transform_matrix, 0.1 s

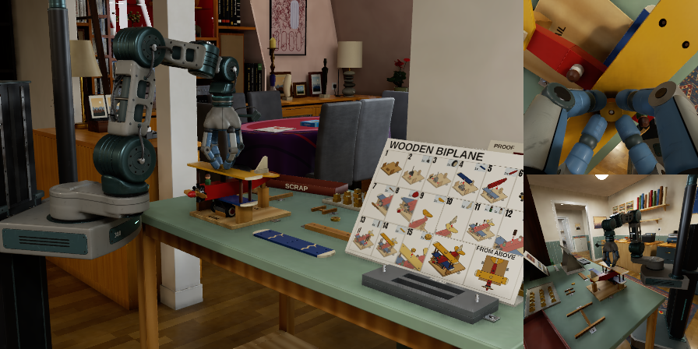R 375 253 168, 0 0 -100, -69 -72 0, 21, tips 0 -19 158, 21 0 157, 0 21 158, -20 0 158. Base. Camera 850 -1364 470, -21 96 -20, 98 22 0
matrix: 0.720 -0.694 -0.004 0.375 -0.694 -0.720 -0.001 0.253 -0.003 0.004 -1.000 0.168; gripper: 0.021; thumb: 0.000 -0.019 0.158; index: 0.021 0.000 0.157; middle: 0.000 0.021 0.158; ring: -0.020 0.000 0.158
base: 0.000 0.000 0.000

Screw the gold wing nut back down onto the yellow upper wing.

matrix: 0.343 -0.939 0.004 0.375 -0.940 -0.343 0.001 0.252 0.001 -0.004 -1.000 0.168; gripper: 0.004; thumb: 0.000 -0.012 0.154; index: 0.007 0.000 0.152; middle: 0.000 0.007 0.151; ring: -0.007 0.000 0.152
